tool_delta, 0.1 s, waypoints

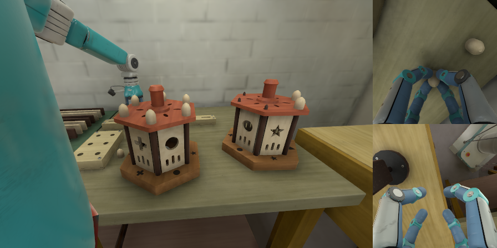R 429 21 -116, 0 100 -1, -58 1 82, 39, tips 0 -26 123, 26 0 123, 0 26 123, -26 0 123. L -240 236 657, 1 100 1, -99 1 14, 13, tips 0 12 123, 13 0 124, 0 -15 123, -13 0 124. Base. Head 52 24. Camera 255, -1 42 91, 100 2 0

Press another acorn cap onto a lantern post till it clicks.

R500499500500500500499t500500500i499500500m500500500r501500500 L500500499500501501488t500479485i469500476m500530478r530500476 B500500500
